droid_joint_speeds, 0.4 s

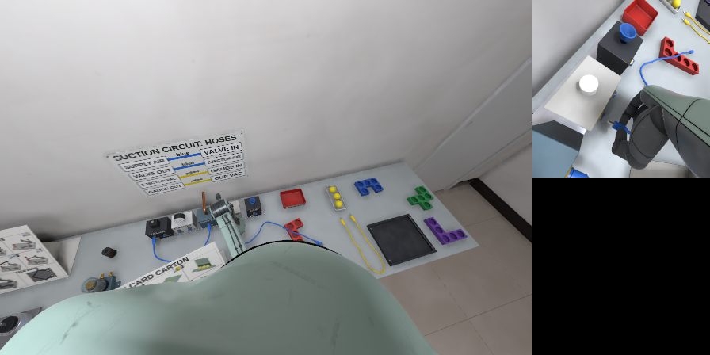R joints -49 4 89 -6 -95 109, 355 325 50, -26 44 -86, 42 -75 -51, 0, tips 22 42 128, 25 68 131, 8 54 76, -14 52 67. Torso joints 843. Base. Head 20 55. Camera 97 24 993, 54 20 -81, 35 -94 0

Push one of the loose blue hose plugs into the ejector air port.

[0.03, 0.10, -0.10, 0.04, -0.12, 0.02, 1.00, 0.000, 0.000, 0.000, 0.000, 0.000, 0.000, 0.000, 0.000, 0.000, 0.000, 0.000, 0.000, 0.000, 0.000, 0.000, 0.000, 0.00, 0.00]
